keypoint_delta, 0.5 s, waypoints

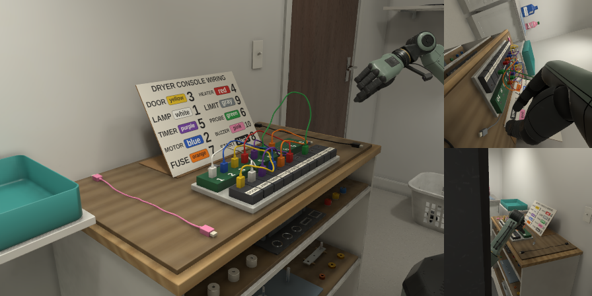R 457 226 1191, -57 78 25, -60 -19 -77, 8, tips 20 37 149, 21 75 150, 8 53 89, -13 48 79. Base. Camera 1267, 0 32 95, 100 0 0

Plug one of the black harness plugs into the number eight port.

R432554562603547440613556450t500509499i501490499m500500500r500500500 B500500500
